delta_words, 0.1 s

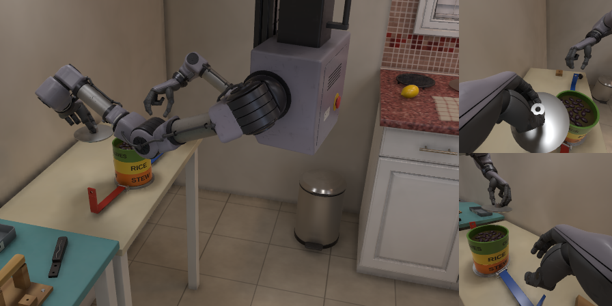R -249 761 1710, -14 86 -49, -98 -20 -7, 38, tips 15 20 124, 23 73 126, 5 73 125, -11 40 66, -27 38 59. L -426 704 1462, 44 88 16, 35 0 -94, 19, tips 15 -29 124, 22 -64 126, 5 -63 125, -12 -43 56, -28 -40 50. Base. Camera 932, 1 48 88, 100 -2 0

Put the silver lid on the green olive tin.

R right 0 open 1t500500500i500500500m500500500r500501500l500500500 L right 32 up 29 away 33 cw 4 close 15t503478493i499514495m500509496r500501500l500501501 B500500500
